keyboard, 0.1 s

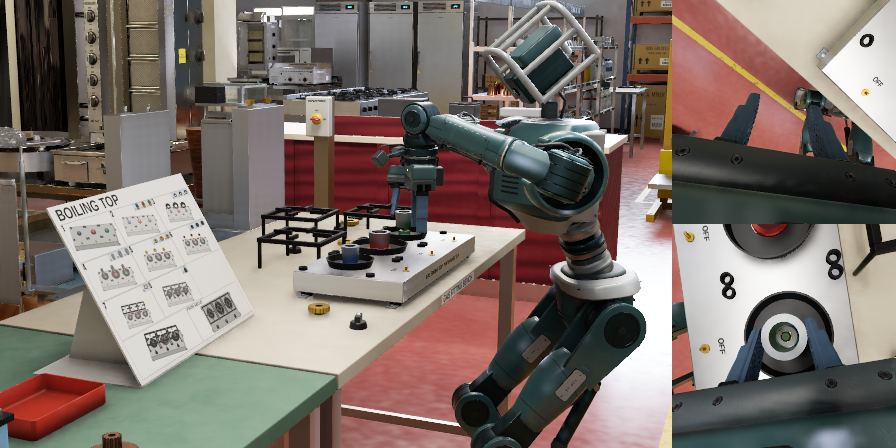R 175 423 2426, -19 85 -49, -93 0 36, 46. L 165 350 1882, 0 100 0, -6 0 100, 53. Base. Camera 1362, 0 18 98, 100 0 0

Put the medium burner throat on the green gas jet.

R> f2 x10
